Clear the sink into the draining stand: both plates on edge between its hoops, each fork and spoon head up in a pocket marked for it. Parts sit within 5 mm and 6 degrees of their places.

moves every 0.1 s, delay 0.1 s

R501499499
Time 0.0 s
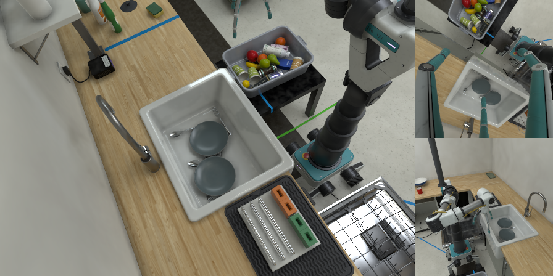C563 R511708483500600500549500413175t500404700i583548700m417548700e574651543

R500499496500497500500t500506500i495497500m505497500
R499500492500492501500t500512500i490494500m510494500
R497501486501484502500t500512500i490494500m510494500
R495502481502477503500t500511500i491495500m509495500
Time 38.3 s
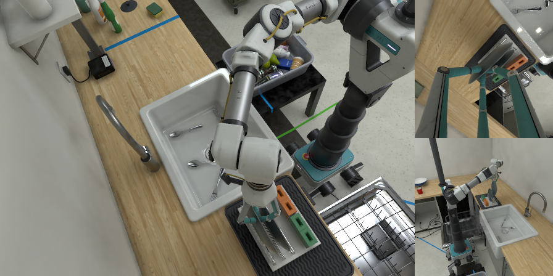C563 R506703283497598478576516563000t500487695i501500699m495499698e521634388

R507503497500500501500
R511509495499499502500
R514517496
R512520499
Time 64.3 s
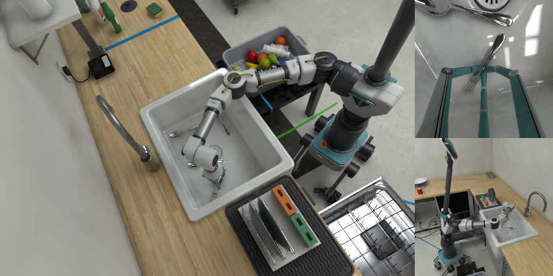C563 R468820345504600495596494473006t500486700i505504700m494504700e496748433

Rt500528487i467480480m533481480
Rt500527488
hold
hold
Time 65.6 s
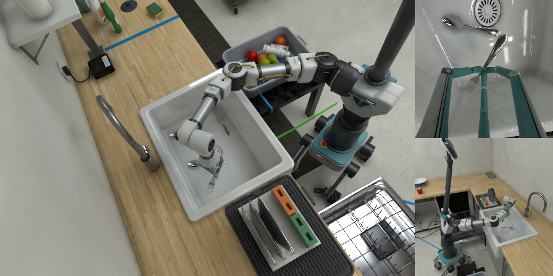C563 R467792350504600494596494473001t500489698i503504699m496503699e497738436

R514419499485492499500
R523423488479488499500
R528428479474486499500e501490517
R531432472471485500500
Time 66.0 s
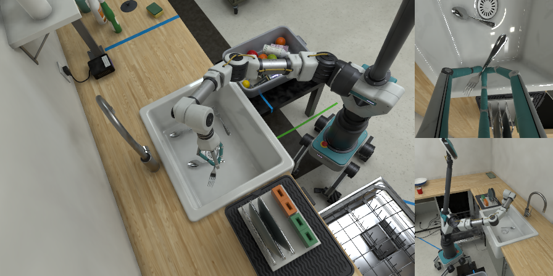C563 R472765348507597477598489485001t500489698i503504699m496503699e498730441

R533433470469485501500
R535433472468485503500
R536433475468485503500
R537433479469486503500
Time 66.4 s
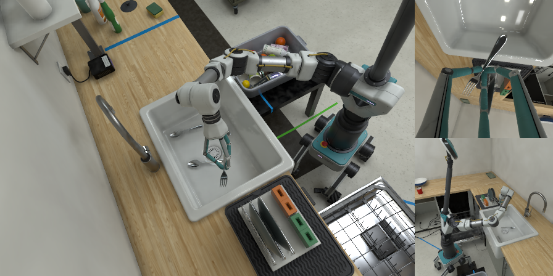C563 R484742336513583446599489507001t500489698i503504699m496503699e498728447

R538432482469487502500
R539431487470488502500
R539431492471489502500
R540431497473490502500e499508509
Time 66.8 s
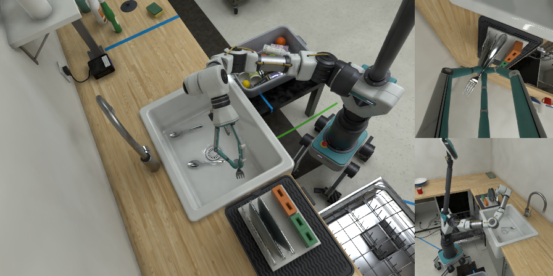C563 R497717329520559422597498524001t500489698i503504699m496503699e498731451

R541431500473491501500e499506508
R542430503474492500500
R542430505474492500500
R542432507475493500500
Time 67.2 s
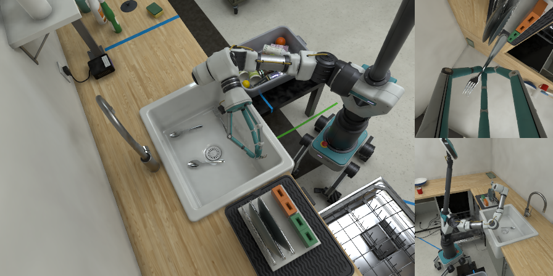C563 R511691328529533410594509533001t500489698i503504699m496503699e498732453

R542433508475493499500
R541433512475494497500
R542432515475494496500
R542433518476494495500
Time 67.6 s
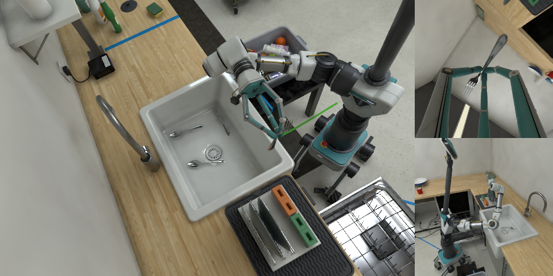C563 R525667331536506407592518536001t500489698i503504699m496503699e497733452

R542434521477494494500
R541435522477495493500
R541435523477495491500
R542434520478496487500
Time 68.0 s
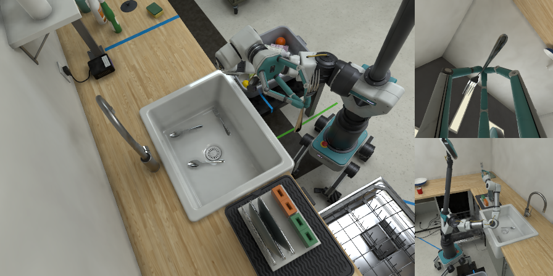C563 R539642338541478411591521536001t500489698i503504699m496503699e497732449

R541434516479497482500
R537438509482498478500
R533446501486497476500
R525463490492498478500
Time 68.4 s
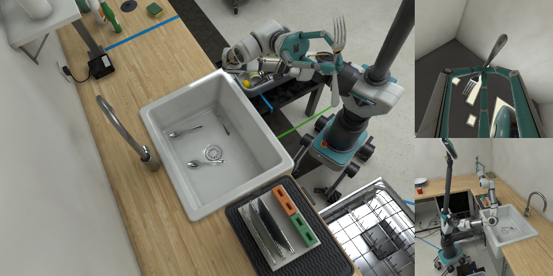C563 R551619344536450421593510536001t500490698i503504699m496503699e499727447

R519480481498499482500
R513494476502501485500
R509502474505501487500e535445538
R505507472506502487500e536450528
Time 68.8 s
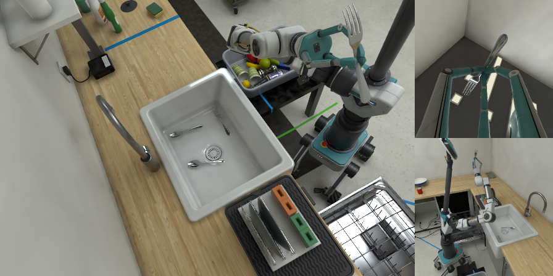C563 R556611337525441423592491537001t500490698i503504699m496503699e507708457

R503511467507503487500e532459514
R503516461508505487500e529464503
R506521458509506487500e522472491
R507531453511507487500e516478481
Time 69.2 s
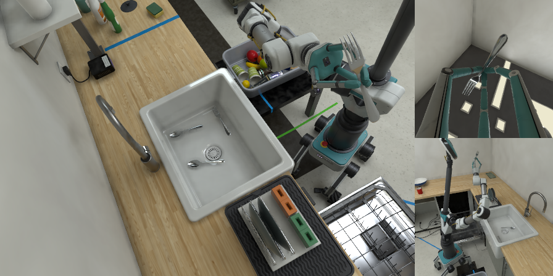C563 R557615326514445418591474533001t500490698i503504699m496503699e519691463

R508539448513507488500e513482474
R509547445515508489500e514482470
R511551444516510490500e515483465
R511556446516512491500e513487460
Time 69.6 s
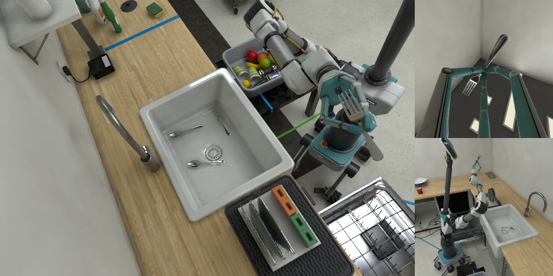C563 R558630308500457410588458520001t500489698i503504699m496503699e525683456

R511560448516513492500e508493454
R510564452517514494500e503501449
R510566456517514496500e499508444
R510569461517515498500e497515439
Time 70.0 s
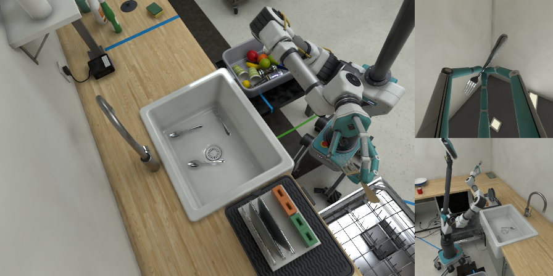C563 R560652290484476404586448498001t500490698i503504699m496503699e529679440

R509571465517516499500e496522435
R508573469517517501500e500525434
R507574472517518503500e507524435
R505576476517520506500e521513441
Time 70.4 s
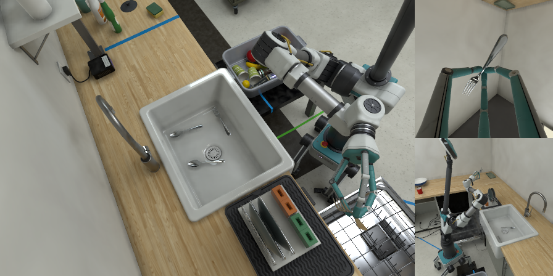C563 R561679278466496406583451472001t500490698i503504699m496503699e529685419

R504575481517522509500e533505445
R501574488516525512500e543500448
R498571494515526515500e546502450
R494565501513526517500e547506452
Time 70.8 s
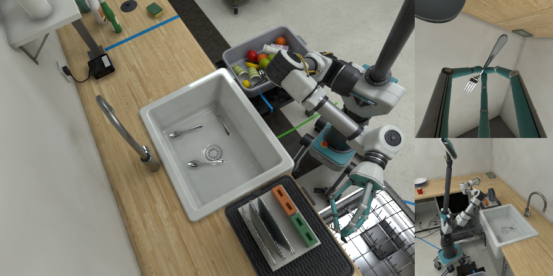C563 R559709272439509421574471439001t500490698i503504699m496503699e543688395

R493559506512525519500e544511455
R492551508510523518500e540515459
R493543507508519517500e535518463
R495532506505515513500
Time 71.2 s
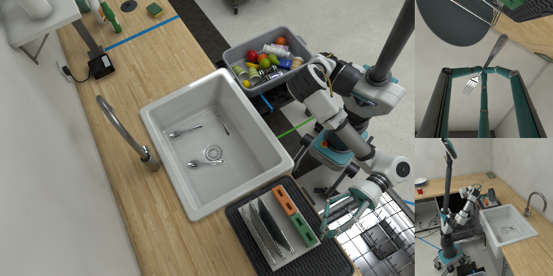C563 R555726275420503439560493420001t500490698i503504699m496503699e554691384

R497521505503510509500
R499511503501506505500
hold
hold
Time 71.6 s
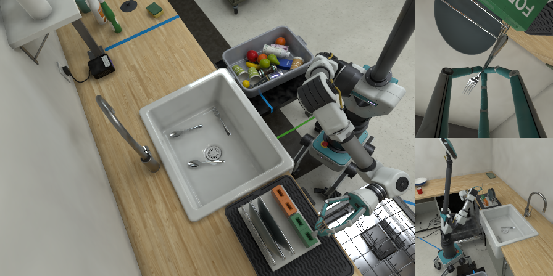C563 R554733277414496449551502414001t500490698i503504699m496503699e562695376

R501500501
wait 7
R500504500502500500500
R499510499504500500500
R499516499505500500500
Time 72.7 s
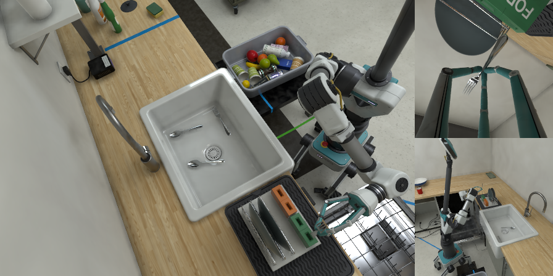C563 R553734277414496449551502414001t500490698i503504699m496503699e562696376

R499517499
R501518500
R501518500e501509493
R501520500
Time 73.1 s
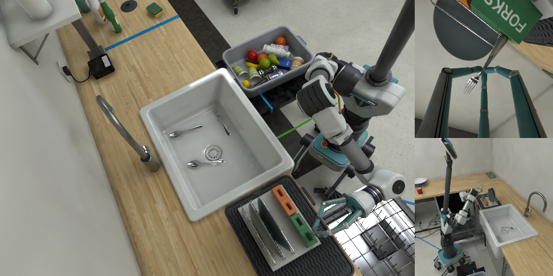C563 R553740277414498449551506414001t500490698i503504699m496503699e561698374

R500520500
R500520500
R500520500
R501517500
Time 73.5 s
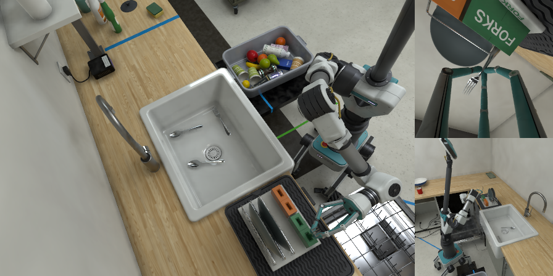C563 R552748276414498449551506414001t500490698i503504699m496503699e561703371

R502513501
R502508501
hold
hold
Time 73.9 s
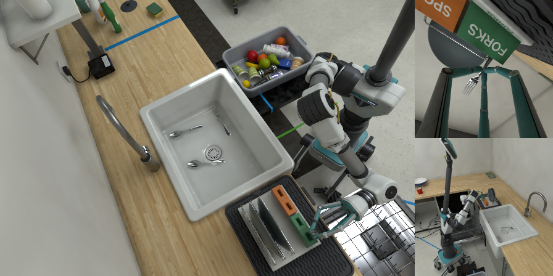C563 R552752276414498449551506414001t500490698i503504699m496503699e561705370

R501499500
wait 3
Rt500513495i484489492m517490492
Rt500499500i500500501m500500501
Ri501500500m499500500
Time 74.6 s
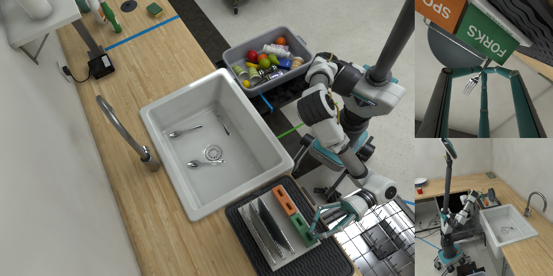C563 R552753276414498449551506414002t500489698i503504699m496503699e561705370

Rt500499500i501501500m499501500
Rt500499500i501500499m499501499
Rt500498499i502501499m498501499
Rt500494500i509504500m492504500
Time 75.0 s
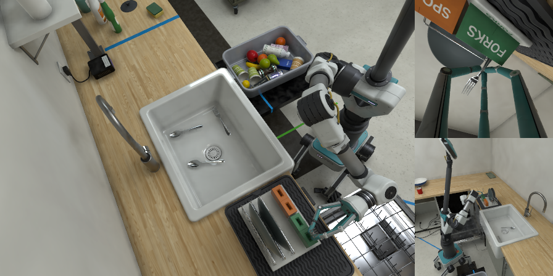C563 R552753276414498449551506414007t500486699i505506700m493505700e561705370

Rt500494501i510503500
Rt500497501i507502500
Rt500501501i502500500
R505499503t500503500m499500500
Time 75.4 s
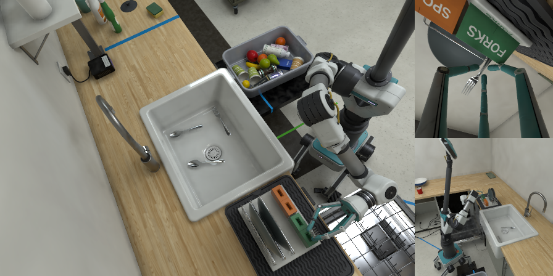C563 R552753276414498449551506414023t500480699i515509699m486509700e561705370

R512499507t500502500e504499499
R520499512e507497499
R525498515e510497498
R525497518500500500500
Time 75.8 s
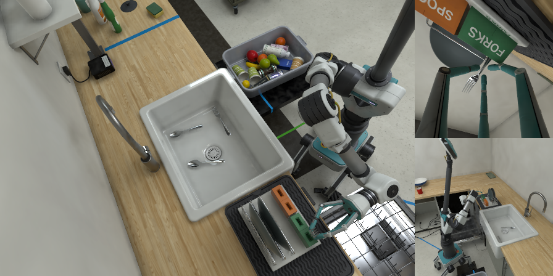C563 R555753278414498449551506414022t500483699i515509699m485509700e563704370

R521496520
R516495518
R509495512
hold
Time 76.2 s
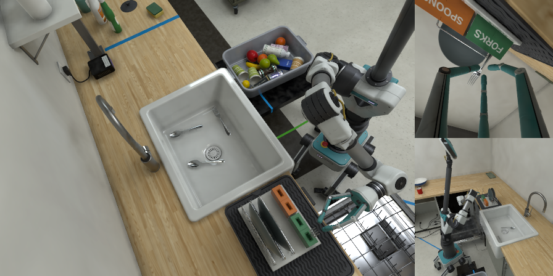C563 R562752284414499449551506414022t500483699i515509699m485509700e565703370

hold
hold
R498499506503500499500t500499500i501500500m499500500
R495499512506500498500e491490510
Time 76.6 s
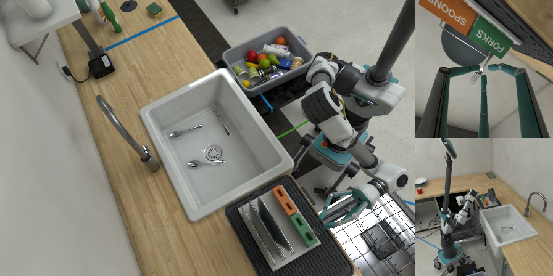C563 R563751286414499449551506414022t500483699i515509699m485509700e565703370

R489498525513499496500e487475523
R484497536519499494500e481465535
R478496550526498491500e464463549
R473496559531497489500e449468560
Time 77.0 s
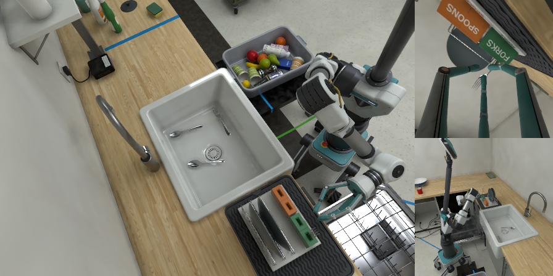C563 R559752294415511449552517417024t500482699i516509699m484509700e561695376

R468496566534495487500e437475572
R466496569536492486500e430489578
R465496570536490485500e428501584
R463498569536488485500e433510587
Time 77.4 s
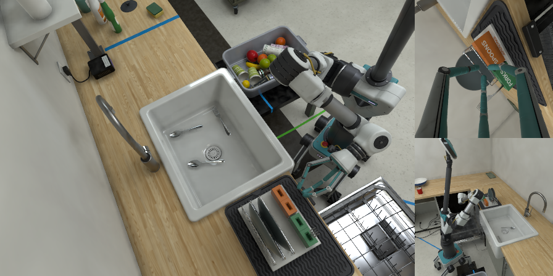C563 R548753317423543454562540433024t500482699i516509699m484509700e542686399

R461500568534486485500e441517590
R460503566533484484500e449524590
R458506564531483484500e456532586
R456510562529482483500e462540582
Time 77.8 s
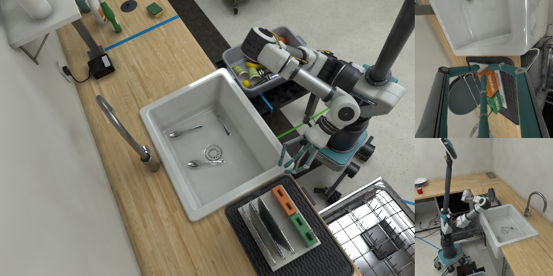C563 R535756341440572465580548463024t500482699i516509699m484509700e520690430

R453513560527481483500e469545575
R452516559525480483500e475548568
R449519556523479483500e481548560
R448522554521479483500e486547552
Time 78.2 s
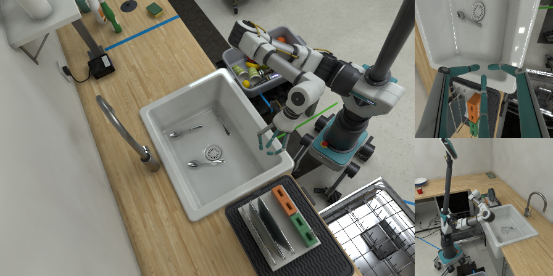C563 R520762363464591479593536497024t500482699i516509699m484509700e509704457

R448525554518480484500e491544545
R450528554516481485500e494543540
R452530555513484486500e499536538
R455532555511486488500e502534537
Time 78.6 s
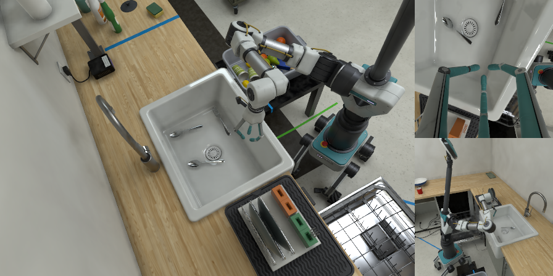C563 R503772382487599493596515525024t500482699i516509699m484509700e505720474

R458534556508489490500e505533537
R461536557506491492500e507537538
R464539558504495495500e510538539
R467541558503497497500e513538539
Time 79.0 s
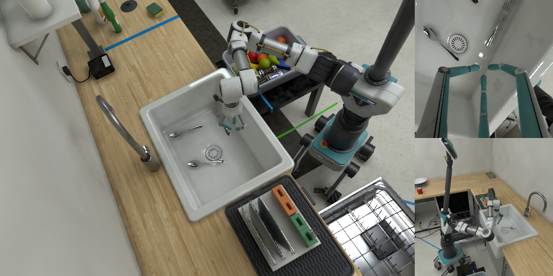C563 R489784402500600501592499539024t500482699i516509699m484509700e506731487

R471540557502499498500
R474538554
R478533546501500500500
R482528538502500500500
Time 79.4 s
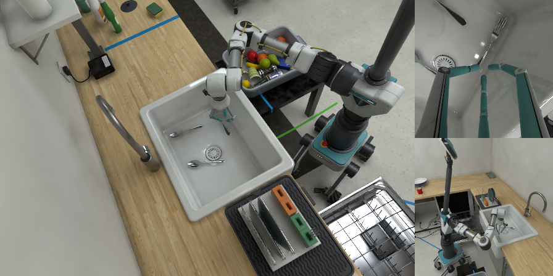C563 R479798422503600503592496540024t500482699i516509699m484509700e511744501

R487519527
R492512517
R497505509
hold
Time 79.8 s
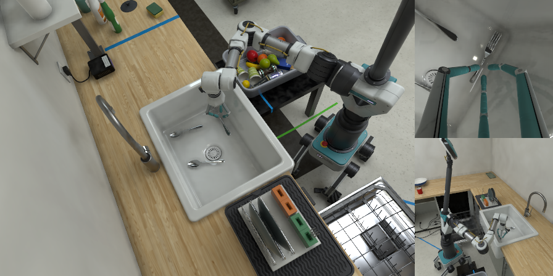C563 R474805431504600505592495540024t500482699i516509699m484509700e515750507

hold
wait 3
R501498499
hold
R501498499
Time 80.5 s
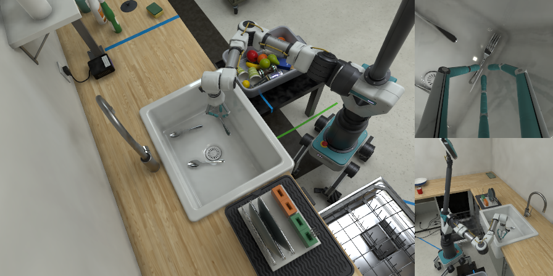C563 R474806431503600505592495540024t500482699i516509699m484509700e516750507

hold
hold
R501498500
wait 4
R503507498
R504516497499500500500
R505523497
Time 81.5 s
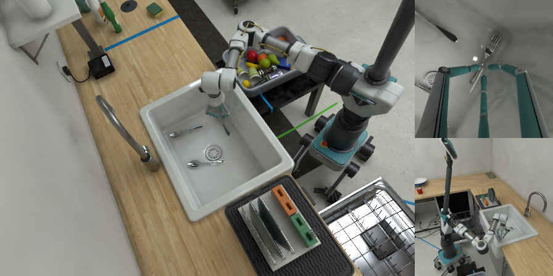C563 R474808431503600505592495540024t500482699i516509699m484509700e515750507

R504524497
R504521498
R503518499
R502515500
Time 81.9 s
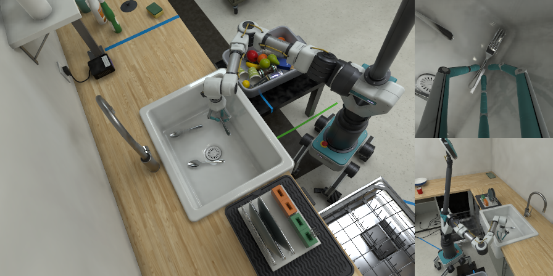C563 R475815430504600504592495540024t500482699i516509699m484509700e516751508

R502512501
hold
R502503500
hold
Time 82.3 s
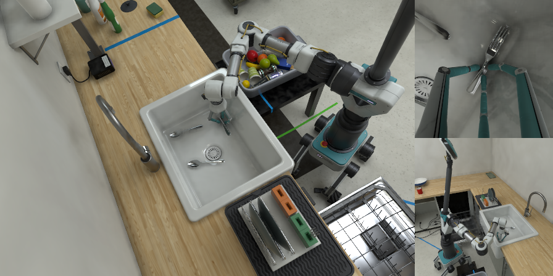C563 R475819430504600504592495540024t500482699i516509699m484509700e516752508

R501499500
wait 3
Rt500504500i496498500m505498500
R501498501500501500500
Rt500504500i496498500m505497500
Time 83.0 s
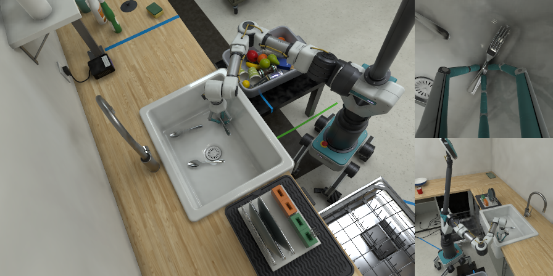C563 R475820430504600504592495540021t500483699i515509699m485508700e516752508

Rt500504500i496498500m505497500
Rt500504500i496498500m505497500
Rt500499500i496498500m505497499
Ri496497500m505496499
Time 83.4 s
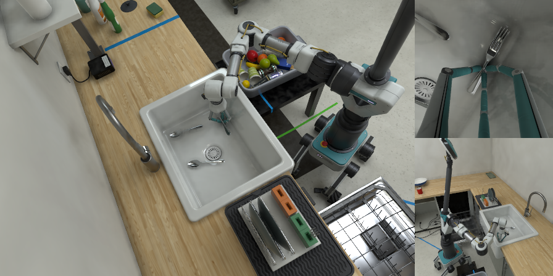C563 R475820430504600504592495539010t500487700i509506699m491506700e517752508

Ri496497500m505496499
Ri496497500m504496500
Rt500505499i495497498m505496498
Rt500515495i483490491m517489491
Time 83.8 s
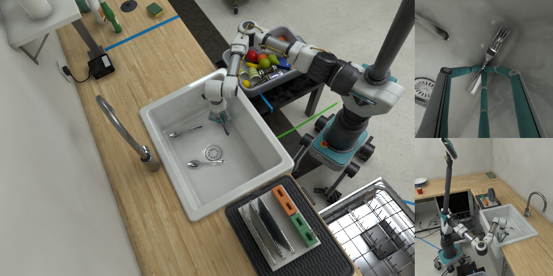C563 R475820430504600504592495539006t500484700i506503700m495503700e517752508

Rt500525490i471484484m529483483
Rt500527488i468482481m532481480
Rm532481480
hold
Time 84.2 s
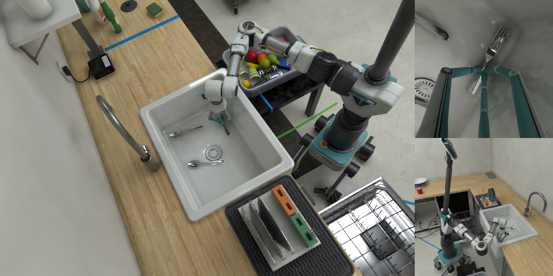C563 R475820430504600504592495539001t500488698i504503699m497503699e517752509

hold
R502493500
R502486499
R504474494500499501500
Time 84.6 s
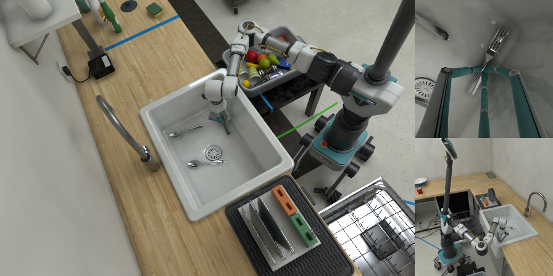C563 R475819430504600504592495539001t500488698i504503699m497504699e517752509

R507464486500498502500
R514456473499496503500
R520453460498494504500
R525450450498492505500e481475471
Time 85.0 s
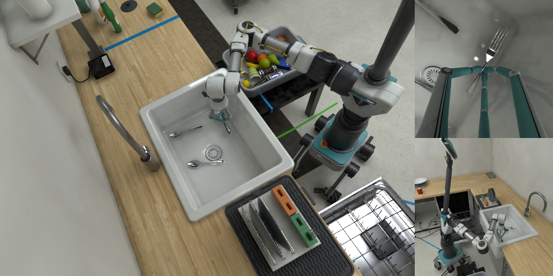C563 R478805423500600503590498543001t500488698i504503699m497504699e513748504

R527448445498492505500
R529447443498491506500
R531448443497490507500e486463461
R533450443496489510500e489461462
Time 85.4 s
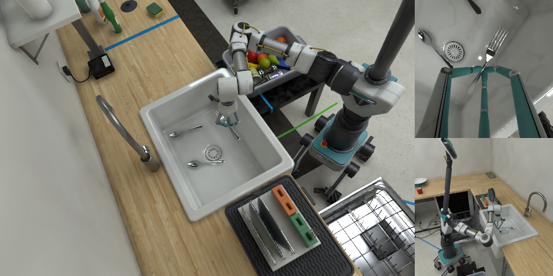C563 R486790406494600501586505551001t500488698i504503699m497504699e508740495

R535451443495487513500e492461461
R538453443495486516500e494463460
R541455443495484519500e497462459
R544458443495483523500e500461454
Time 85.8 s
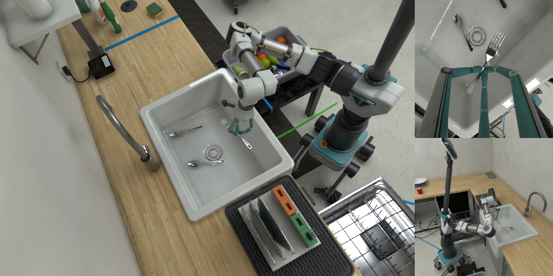C563 R496774386479597494575520563001t500488698i504503699m497504699e505726481

R546461443495482526500e504459451
R548464444496481529500
R550465444497481532500
R551467444499481534500
